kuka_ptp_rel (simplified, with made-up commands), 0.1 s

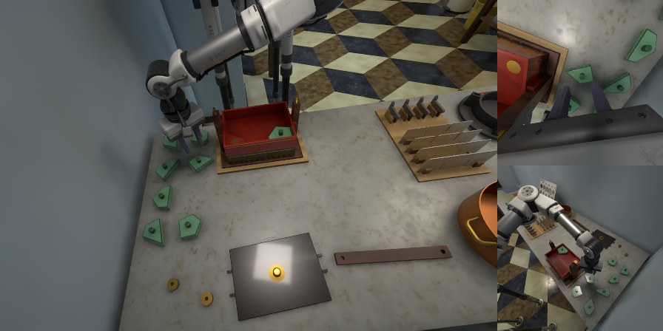R joints -24 108 103 114 78 71 -120, 630 -231 118, 0 0 -100, 57 -82 0, 37. Torso joints 666. Base. Camera 1078 -57 623, -56 -2 -83, 9 99 -9

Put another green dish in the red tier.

PTP_REL {A1 0.58, A2 -0.75, A3 1.08, A4 -0.27, A5 1.01, A6 -0.67, A7 -0.37}
